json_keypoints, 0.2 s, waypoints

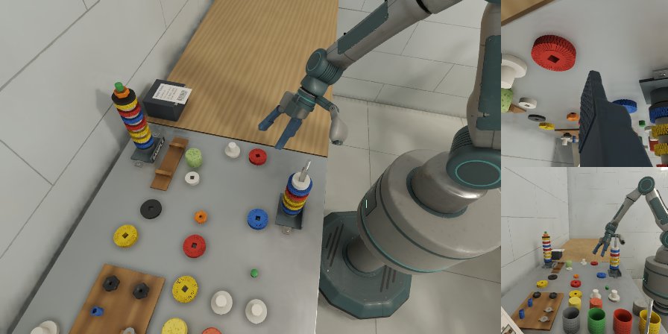R 506 83 76, 19 54 -82, -89 45 9, 72. Camera 384 591 714, 21 -51 -83, -90 -44 4
{"arm": {"points": [482.9, 18.0, 173.5, 546.8, 62.9, 71.5, 465.0, 103.8, 79.6]}}

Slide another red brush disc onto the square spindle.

{"arm": {"points": [492.6, 33.7, 160.2, 556.4, 78.8, 58.1, 474.5, 119.6, 66.3]}}
